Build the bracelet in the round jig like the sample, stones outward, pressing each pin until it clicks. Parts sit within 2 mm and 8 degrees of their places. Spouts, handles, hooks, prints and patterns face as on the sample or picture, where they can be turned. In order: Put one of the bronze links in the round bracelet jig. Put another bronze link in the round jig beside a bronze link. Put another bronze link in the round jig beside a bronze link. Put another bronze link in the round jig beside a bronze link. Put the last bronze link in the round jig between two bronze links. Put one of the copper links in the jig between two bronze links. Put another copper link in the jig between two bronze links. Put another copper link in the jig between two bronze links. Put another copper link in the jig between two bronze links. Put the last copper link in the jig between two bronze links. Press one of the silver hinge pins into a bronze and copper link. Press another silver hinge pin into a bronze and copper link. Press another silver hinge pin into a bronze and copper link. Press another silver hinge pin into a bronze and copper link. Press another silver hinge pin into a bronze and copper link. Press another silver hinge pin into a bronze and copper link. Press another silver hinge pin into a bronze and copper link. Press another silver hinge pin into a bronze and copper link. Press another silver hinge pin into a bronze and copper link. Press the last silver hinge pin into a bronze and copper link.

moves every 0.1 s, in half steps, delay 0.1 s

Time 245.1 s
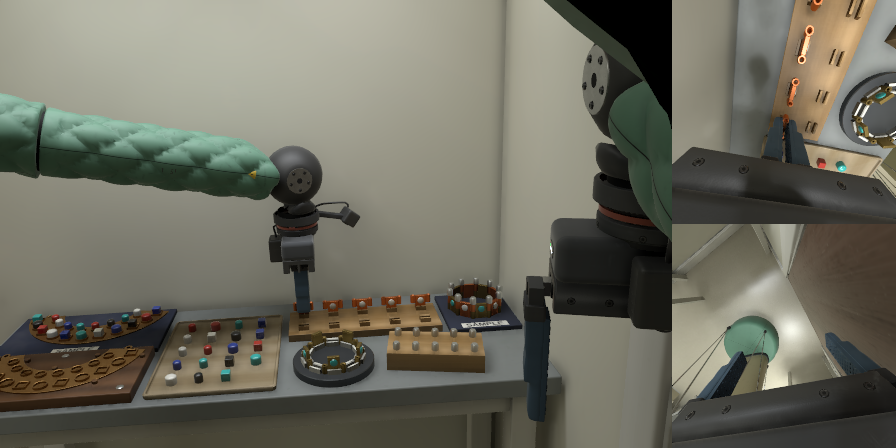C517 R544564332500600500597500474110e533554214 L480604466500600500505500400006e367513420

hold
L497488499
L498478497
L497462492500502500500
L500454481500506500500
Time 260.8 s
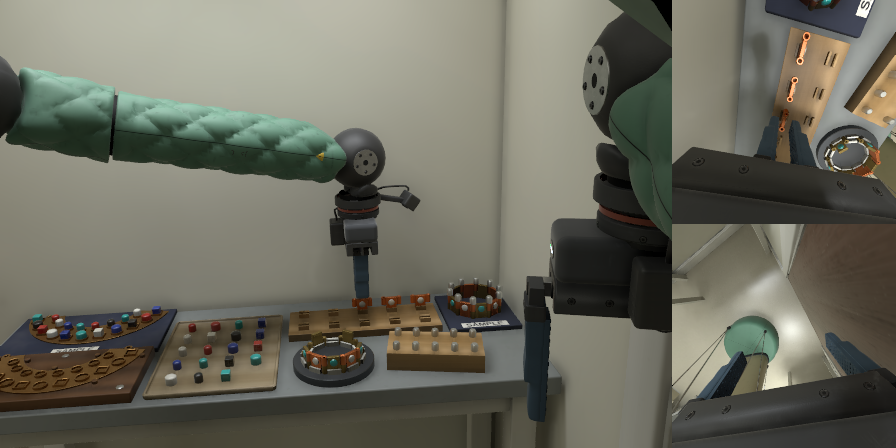C517 R544564332500600500597500474110e533554214 L503600467500600500504500400016e391510419

hold
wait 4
L497502499
L497506499
L498514497
L496518498
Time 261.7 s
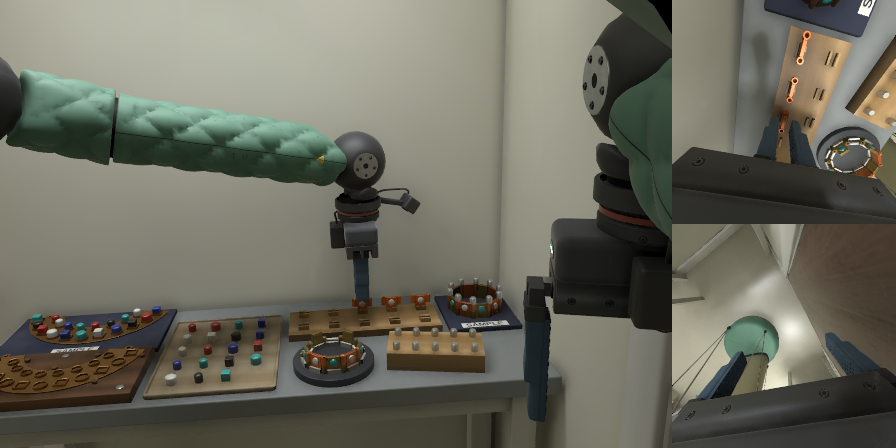C517 R544564332500600500597500474110e533554214 L503601467500600500504500400016e391510419

L497516499500498500500
L497506499
L499500498
L497498499502500499490
hold
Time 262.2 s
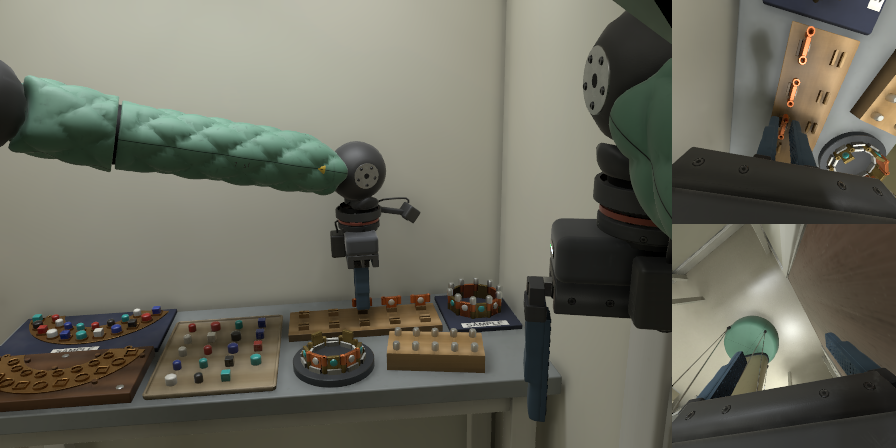C517 R544564332500600500597500474110e533554214 L503605467500600500505500400016e392512418

hold
hold
hold
hold
L498496497500500500497
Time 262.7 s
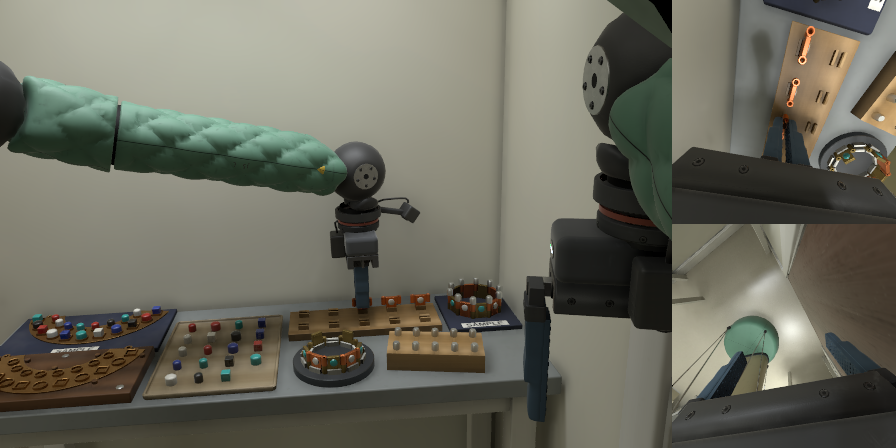C517 R544564332500600500597500474110e533554214 L503605467500600501505501400006e392512418

L498490497
L497482499
L498470497500496500506
L496458491500486500500
L495458477500464500500e492506498
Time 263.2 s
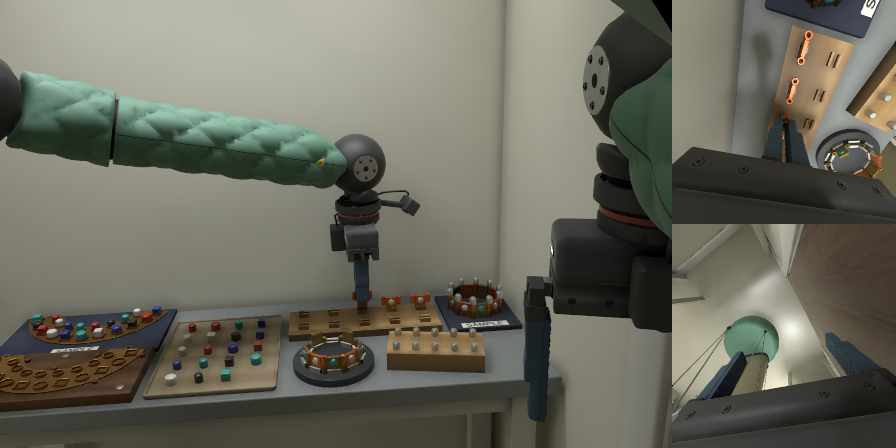C517 R544564332500600500597500474110e533554214 L503599466500600501510501400006e390510419

L497470462499436498500
L497486447497416499500
L494492444500404500500
L494498439500396500500
L495498437500394500500
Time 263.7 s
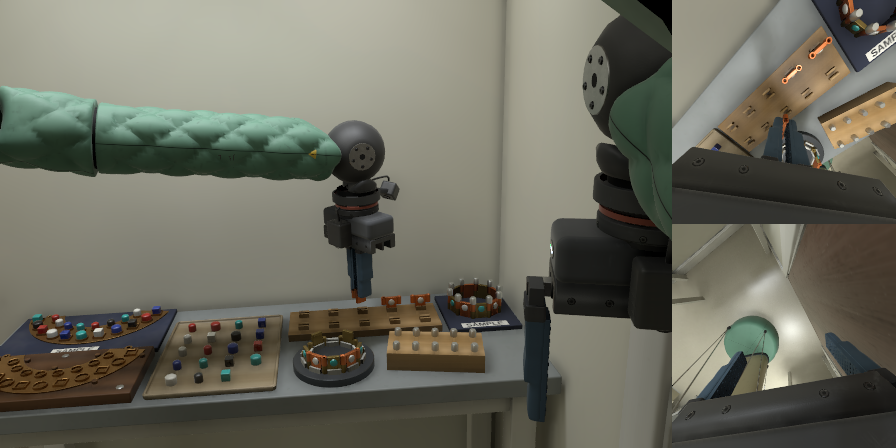C517 R544564332500600500597500474110e533554214 L502595456500600501569500427006e385516417

L496496438500396500500e497554462
L495498437500394500500
L494500444500404500500
L496500453500418500500
L496502464498438501500
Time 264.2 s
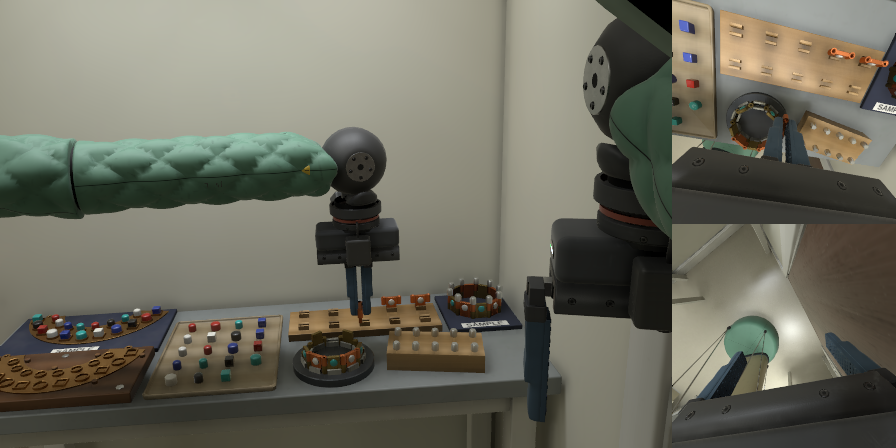C517 R544564331500600500597500474110e533554214 L502595441500600501600500508006e380529407

L498508475500458500500
L498508487500478500500
L498504494
L496502498500498500500
hold
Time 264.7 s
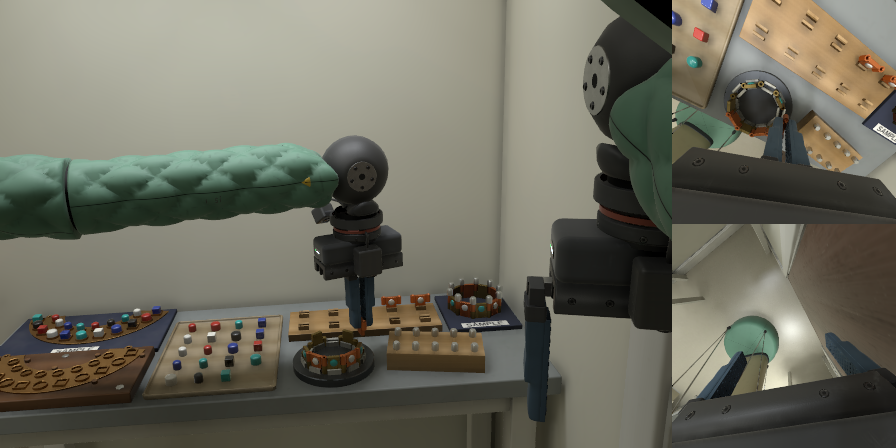C517 R544564332500600500597500474110e533554214 L502598436500600500594500535006e380535402

hold
hold
hold
L499496498
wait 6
L497502499
L497508499499498498500
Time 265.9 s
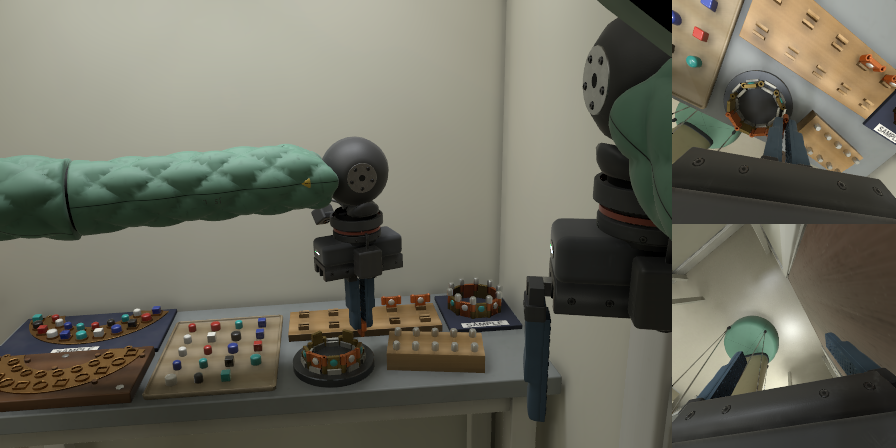C517 R544564332500600500597500474110e533554214 L502598436500600500594500535006e380535402

L497514499
L498516501
L497514499
hold
L493500497
